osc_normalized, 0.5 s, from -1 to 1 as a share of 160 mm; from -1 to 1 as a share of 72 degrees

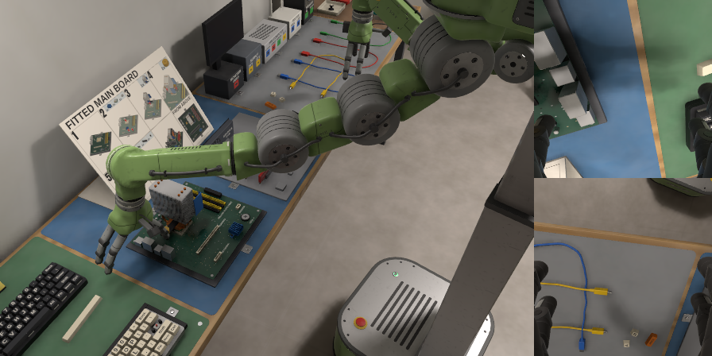R 474 -237 162, 0 0 -100, -34 94 0, 126, tips 18 -74 147, 18 74 147, -18 74 147, -18 -74 147. L 540 634 60, 11 15 -98, 7 98 16, 126, tips 19 74 146, 18 -84 142, -18 -74 146, -18 73 147. Base. Camera -144 958 930, 46 -56 -69, -78 -63 -2

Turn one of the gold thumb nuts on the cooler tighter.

[0.024, 0.000, -0.012, 0.000, 0.002, 0.000, -1.00, 0.000, 0.000, 0.000, 0.000, 0.000, 0.000, 0.000, 0.000, 0.000, 0.000, 0.000, 0.000, 0.000, 0.042, -0.016, 0.000, 0.002, 0.000, -0.72, 0.000, 0.000, 0.000, 0.000, -0.048, -0.006, 0.000, 0.000, 0.000, 0.000, 0.000, 0.000, 0.007, 0.002, -0.003]
